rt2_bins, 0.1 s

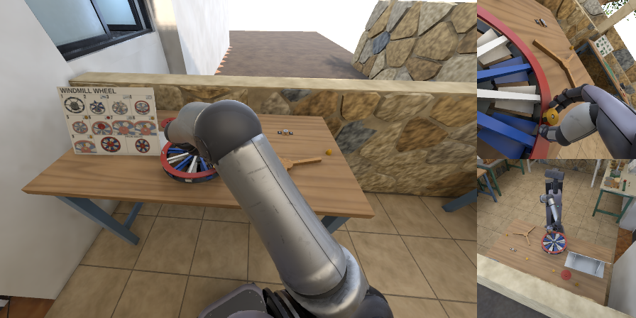R 523 -134 88, 0 1 -100, -27 -96 -1, 31, tips 13 17 104, 20 61 105, 5 61 105, -8 34 52. Base. Head -26 46. Camera 124 -35 539, 63 -30 -72, -43 -90 0

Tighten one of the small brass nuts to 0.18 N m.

0 128 128 128 128 128 166 156 128 128 128 128 128 128 128 128 128 128 128 129 128 128 128 128 128
